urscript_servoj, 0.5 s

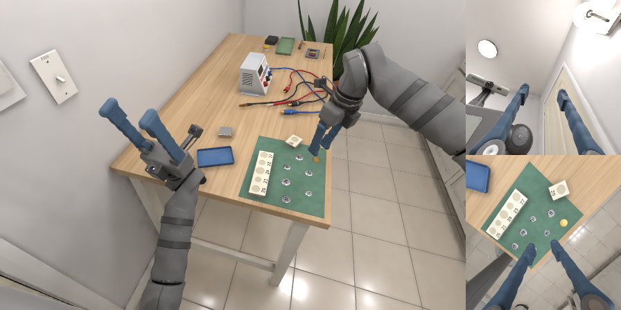R joints 77 26 -70 80 -143 117 -36, 624 -118 140, 7 9 -99, 74 -68 -1, 34. L joints 4 -9 2 112 -31 95 -13, 342 240 390, -27 10 96, 21 98 -5, 64. Camera 98 18 605, 67 16 -72, 23 -97 0
servoj([1.3488, 0.4526, -1.2280, 1.4002, -2.4966, 2.0405, -0.6207]) # right
rq_move(185) # right
servoj([0.0762, -0.1551, 0.0412, 1.9566, -0.5406, 1.6615, -0.2326]) # left
rq_move(123) # left

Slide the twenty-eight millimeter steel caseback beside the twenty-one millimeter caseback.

servoj([1.3678, 0.2586, -1.3136, 1.0362, -2.5179, 1.8334, 0.0484]) # right
servoj([-0.0233, -0.1505, 0.0896, 1.9671, -0.6842, 1.0901, -0.5010]) # left
